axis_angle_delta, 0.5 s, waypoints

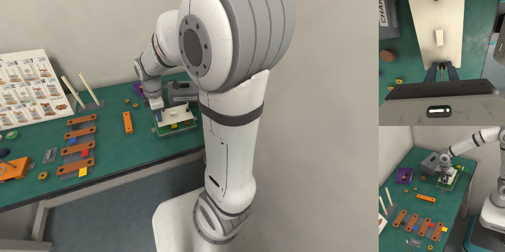R 467 95 79, 0 0 -100, -100 -1 0, 26. Camera -4 124 554, 60 -22 -77, -34 -94 0

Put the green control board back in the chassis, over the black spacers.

position: 0.0 0.0 2.8; gripper: 2.6
